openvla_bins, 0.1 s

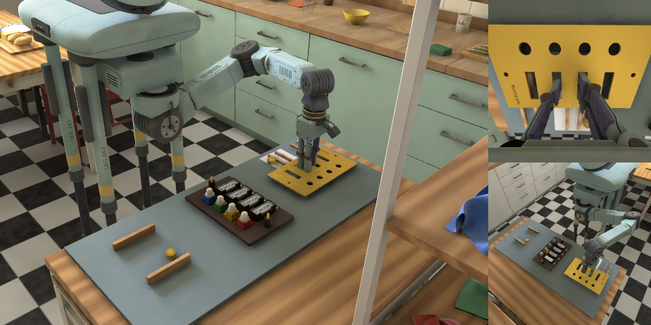R 186 -2 1390, -2 85 53, -71 36 -60, 28. Base. Camera 770, 1 -85 -53

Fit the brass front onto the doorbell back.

128 120 122 128 128 128 1 128 128 128
